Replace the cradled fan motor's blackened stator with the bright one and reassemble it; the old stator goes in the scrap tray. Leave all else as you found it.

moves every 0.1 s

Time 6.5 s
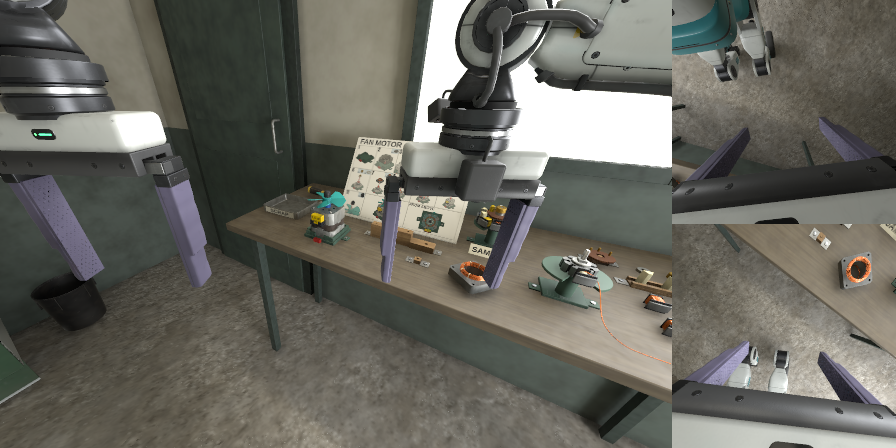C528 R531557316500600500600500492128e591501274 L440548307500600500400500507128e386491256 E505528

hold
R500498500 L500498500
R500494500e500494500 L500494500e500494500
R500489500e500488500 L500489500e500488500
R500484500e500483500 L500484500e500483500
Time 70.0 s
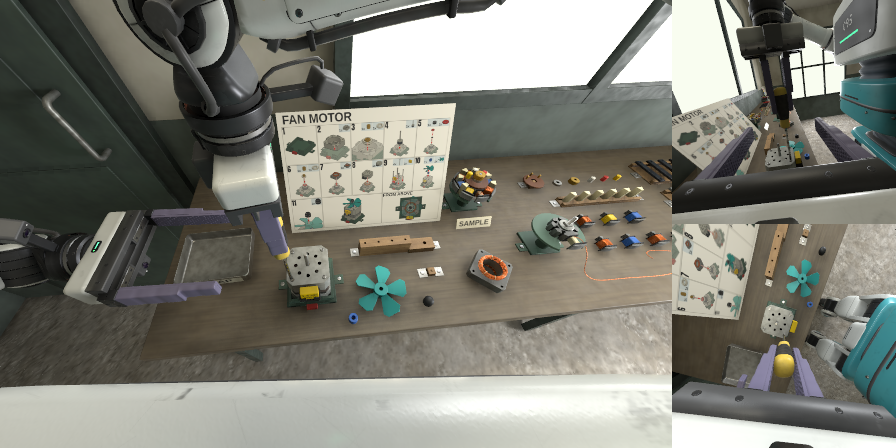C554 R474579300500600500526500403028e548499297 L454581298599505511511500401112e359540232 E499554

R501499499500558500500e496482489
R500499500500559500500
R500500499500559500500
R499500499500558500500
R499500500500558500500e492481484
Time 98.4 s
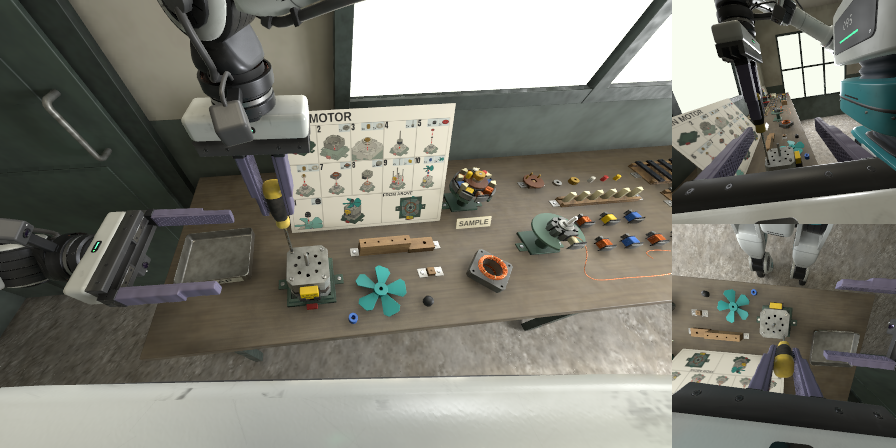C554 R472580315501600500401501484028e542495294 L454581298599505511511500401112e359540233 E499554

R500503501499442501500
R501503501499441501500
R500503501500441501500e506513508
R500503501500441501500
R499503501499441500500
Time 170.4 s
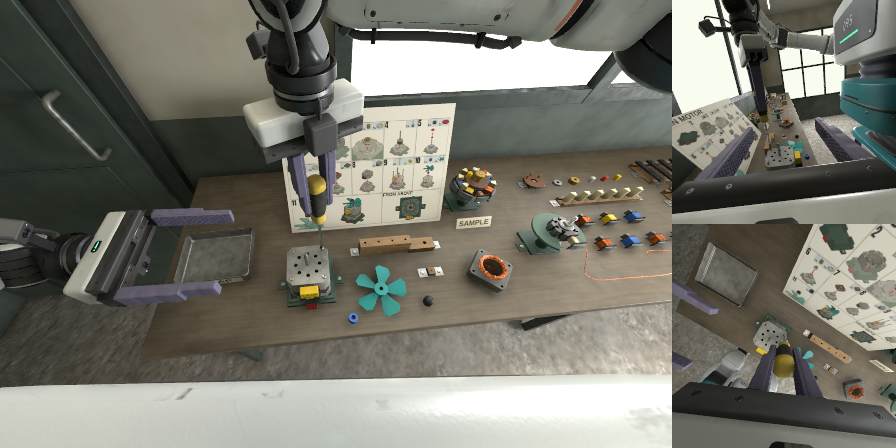C554 R488579318501600501585499552028e561513304 L454581298599505511511500401112e359540233 E499554

R500503501500498501500
R500503500500498501500
hold
R500502500500499500500
R500497500500505500500
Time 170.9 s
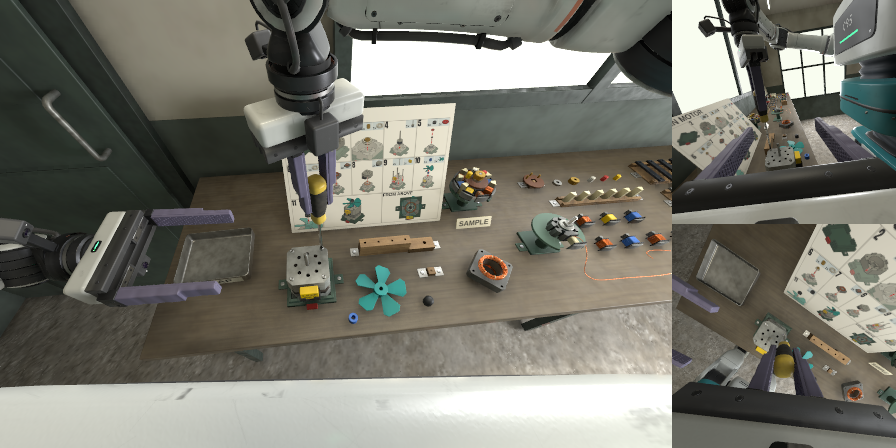C554 R488579318500600500585499552028e562513304 L454581298599505511511500401112e359540232 E499554

R500493500500514500500
R500493499500531501500
R501497497500547501500
R502499494500553500500e502487495
R501499492500554500500e501485494
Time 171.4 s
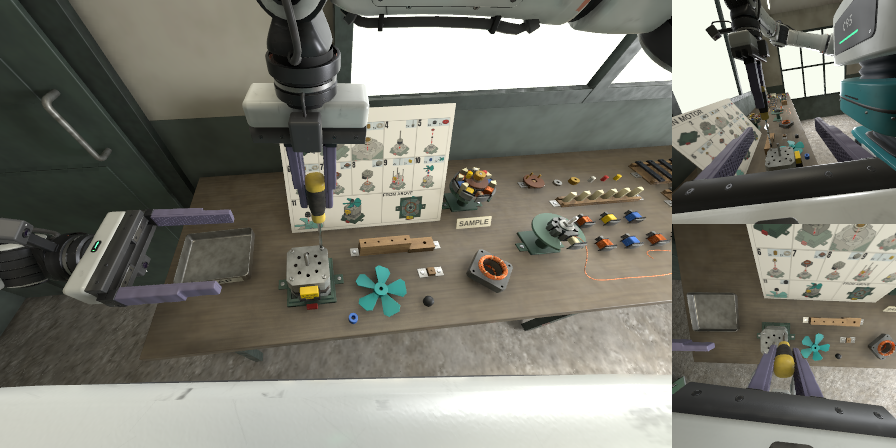C554 R488577316500600501599500489028e562508302 L454581298599505511511500401112e359540232 E499554

R501500489500555500500e501486494
R502500488500556500500e502486494
R502500487500556501500e503485493
R502500486500555501500e502484492
R502500485499555500500e500483491
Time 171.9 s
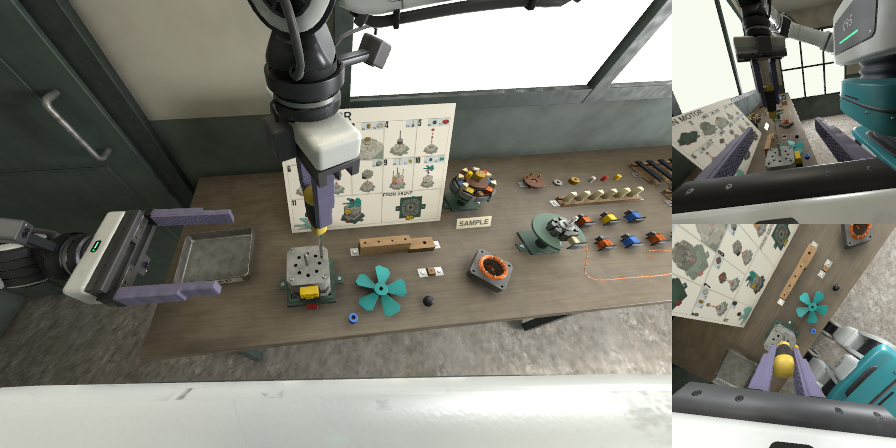C554 R489577311500600501549501413028e563500298 L454581298599505511511500401112e359540232 E499554

R501499486499555500500e499482490
R501500487500555500500e498481489
R501500488500555500500e498481488
R501500490500555500500e496481487
R501499492500555500500e495481486
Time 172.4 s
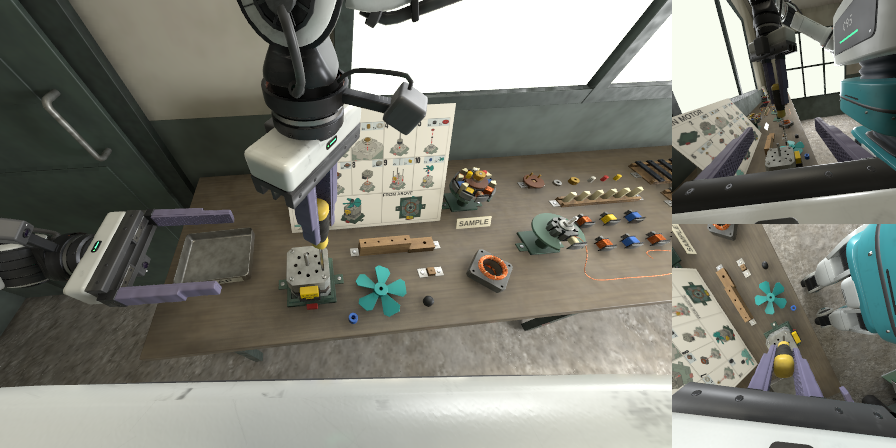C554 R490577303500600500440500420028e562490292 L454581298599505511511500401112e359540232 E499554

R500499495500555500500e493481485
R499500497500555500500
R499501499500555500500
R500501500501554500500
R500501500500554500500
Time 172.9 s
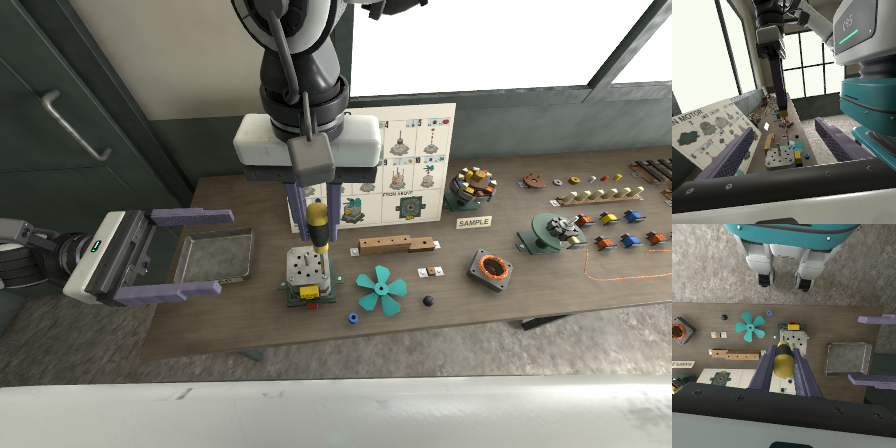C554 R490577301500600500400500502028e557480284 L454581298599505511511500401112e359540232 E499554

R499501500500555500500
R499501501500555500500e482483479
R500501501500551500500
R500500500500532500500
R500500500500511500500
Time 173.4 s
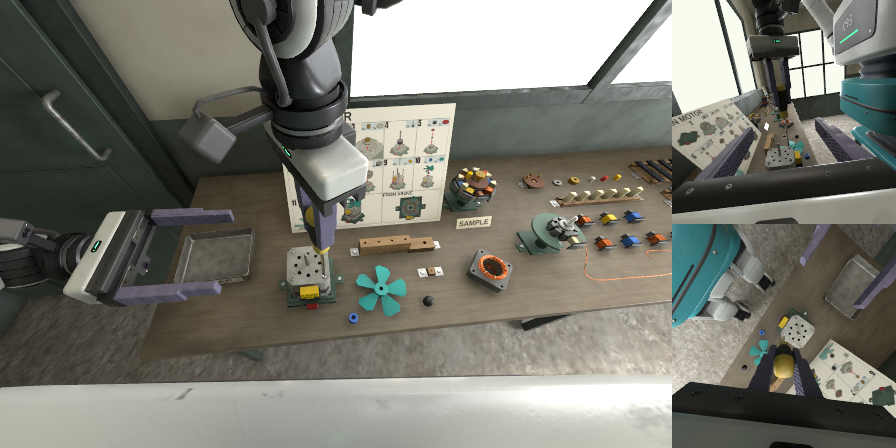C554 R490578302500600500446500584028e549473274 L454581298599505511511500401112e359540232 E499554

hold
hold
hold
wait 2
R500505499
R500509499500496500500
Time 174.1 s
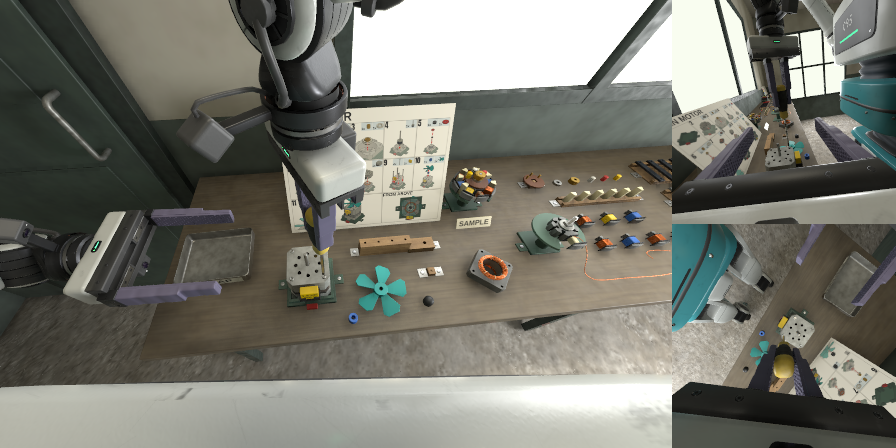C554 R490579301500600500449500586028e549473275 L454581298599505511511500401112e359540232 E499554

R500507499500476499500
R500504499500453500500
R501504500499443500500
R501504500499441500500
R501504500499440501500
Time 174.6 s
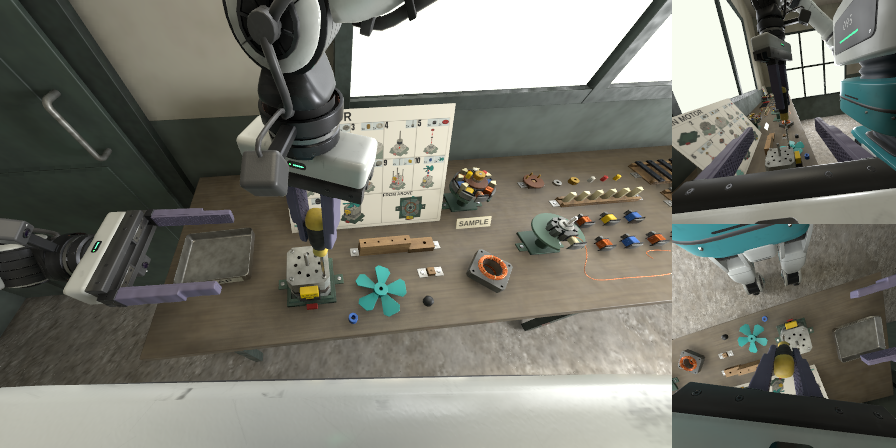C554 R490580301501600500406501534028e554480283 L454581298599505511511500401112e359540233 E499554

R501504500499440501500
R501503501499441501500
R501503501499441501500e511519515
R500503501500441501500
R500503500500441501500
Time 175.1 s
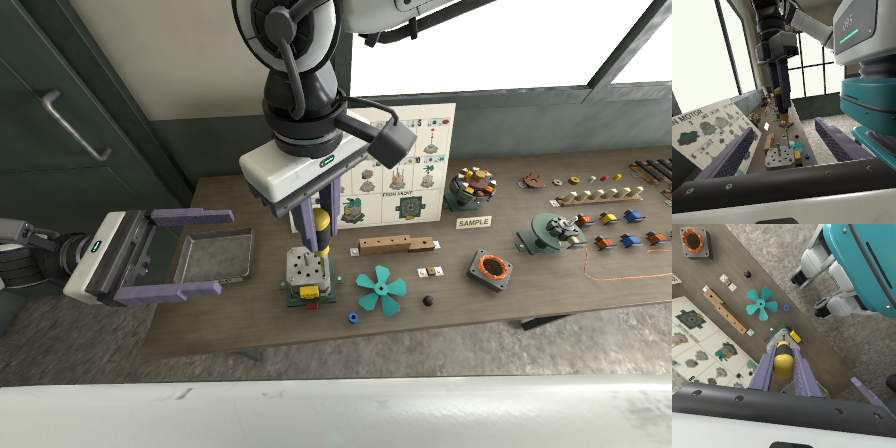C554 R490580301501600500429500430028e561490292 L454581298599505511511500401112e359540232 E499554

R500503501500440501500
R500503501499440501500
R499503501499441501500e505517510
R499503500499441501500
R499503500499441501500
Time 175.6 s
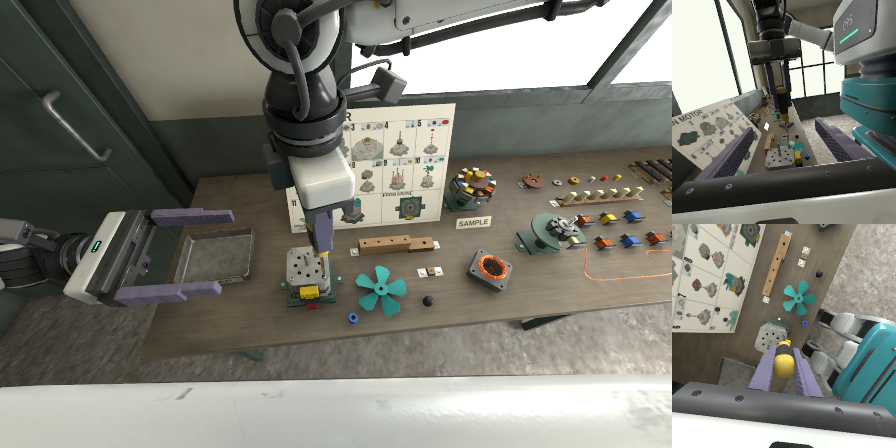C554 R490580302501600500532500405028e563499298 L454581298599505511511500401112e359540233 E499554

R499503500499441501500
R499503500499441501500e503517507
R499503500499441501500
R499503500499441500500
R499503499499440500500e501515506
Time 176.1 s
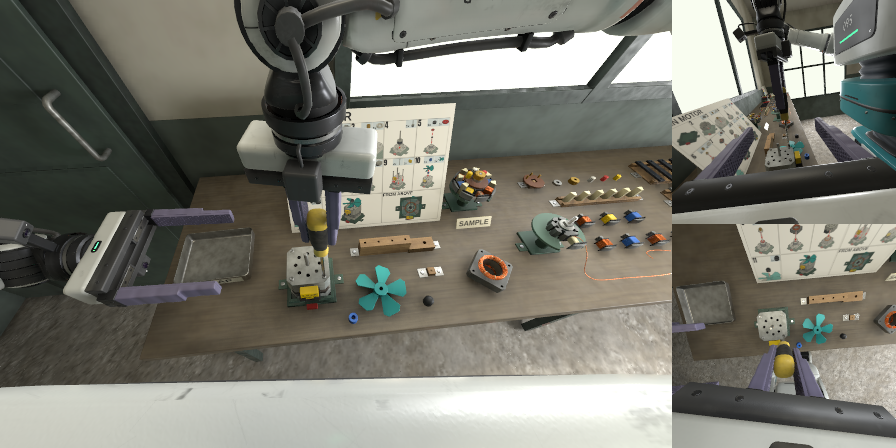C554 R490580302501600501600499498028e564508302 L454581298599505511511500401112e359540232 E499554

R499503499499440500500
R500503499499441500500
R500503499499441500500e501514504
R500503499499445500500
R500503499499465500500
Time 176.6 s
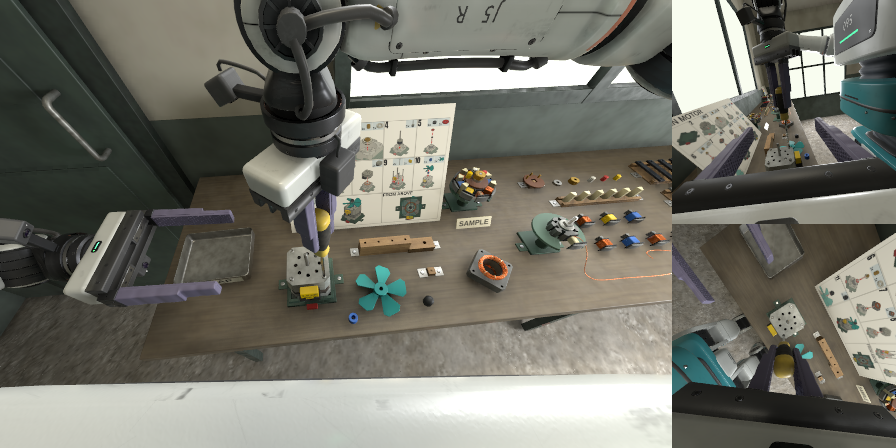C554 R490580302500600501547499588028e564514304 L454581298599505511511500401112e359540232 E499554

hold
hold
R500503500
R500502500
R500500500499504500500
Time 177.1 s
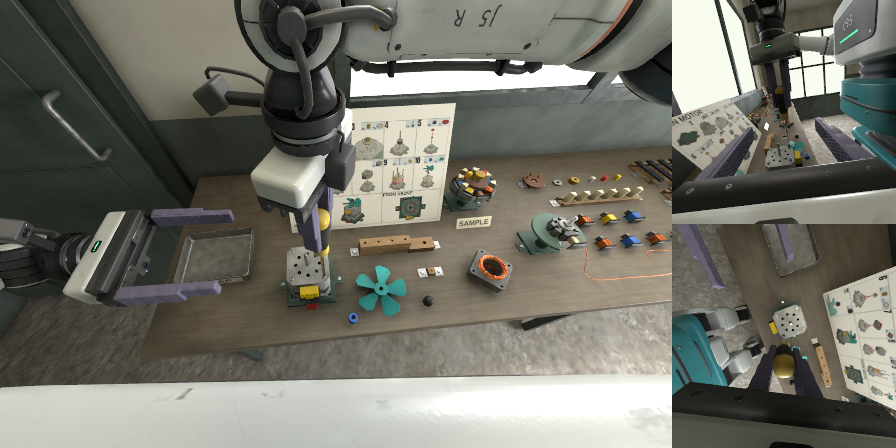C554 R490580302500600501537499593028e564515304 L454581298599505511511500401112e359540232 E499554

R500497500500513500500
R500496500500532500500
R500498500500549500500e501487496
R501500500500556500500
R501499500500558500500
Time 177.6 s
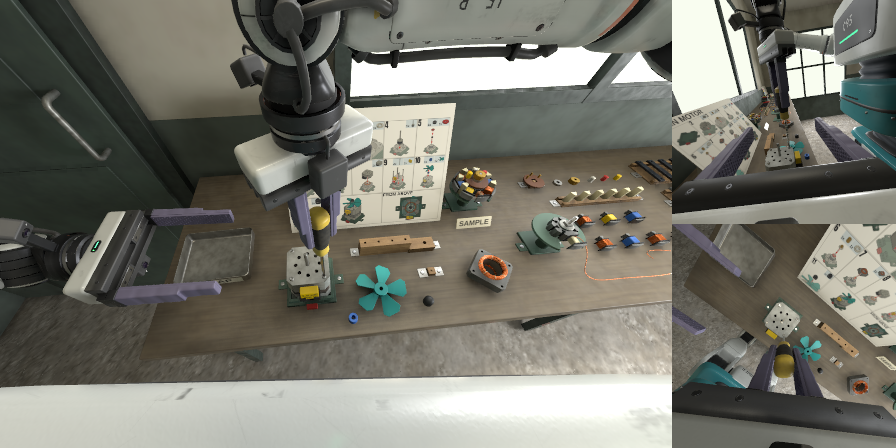C554 R490579302501600500587499549028e564511303 L454581298599505511511500401112e359540232 E499554

R500499500500559501500e501486495
R500500500500559501500
R501500500500559500500
R501500500500559500500e499484493
R500499500500558500500
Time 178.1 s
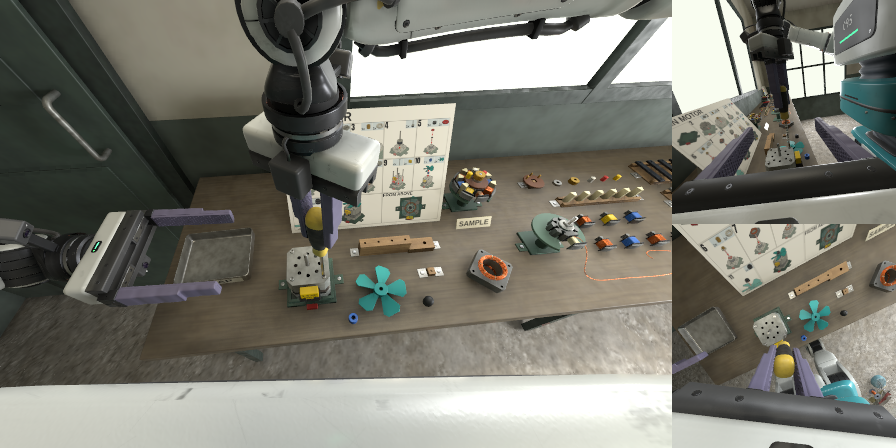C554 R490579302500600500582500442028e564503300 L454581298599505511511500401112e359540232 E499554

R500499499500558500500
R500500499500559500500e497483491
R500500500501559500500
R500500500501559500500
R500500499500558500500
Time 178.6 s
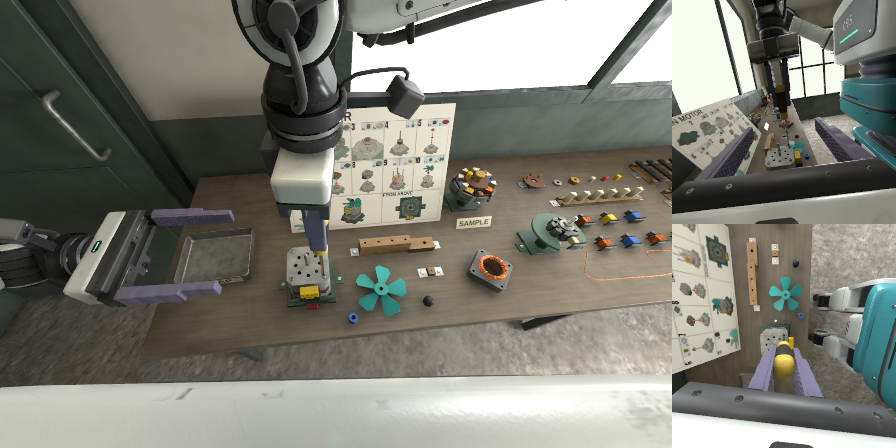C554 R490579302500600500483500401028e563494295 L454581298599505511511500401112e359540232 E499554

R500500499500558500500e494481487
R500499500501559500500
R500499499501559500500
R500500499500558500500e490481484
R500500500500558500500
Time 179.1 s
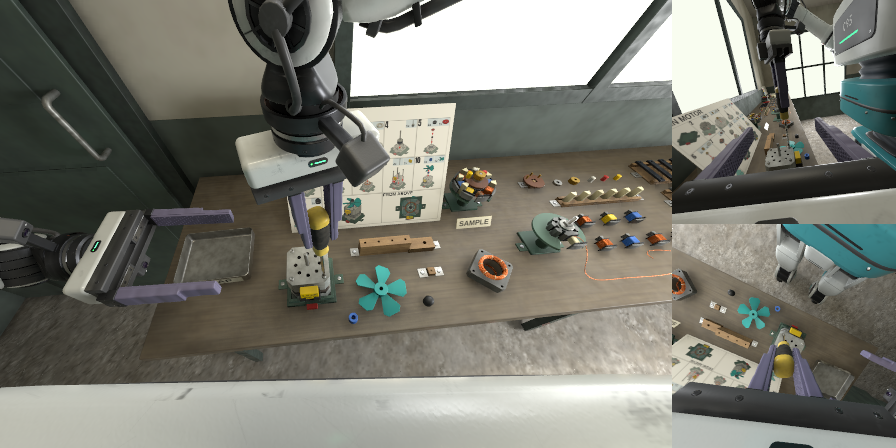C554 R490579301500600500404500472028e558484287 L454581298599505511511500401112e359540232 E499554

R499500501500557500500
R499503500500547500500
R500505500501529500500
R500504500500493500500
R501503500500460500500
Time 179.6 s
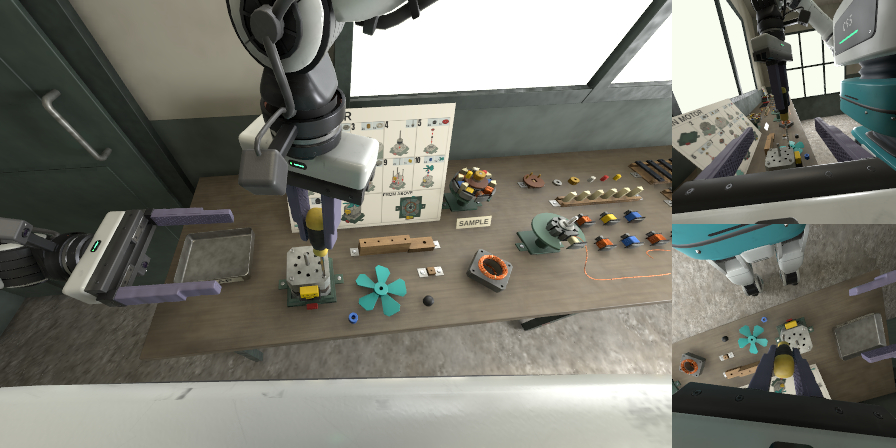C554 R490580301501600500405501530028e554479283 L454581298599505511511500401112e359540233 E499554

R501503500500445500500
R501503501500441500500e512518517
R501503501499441500500
R501503501499442500500
R500503501500441501500e510519514
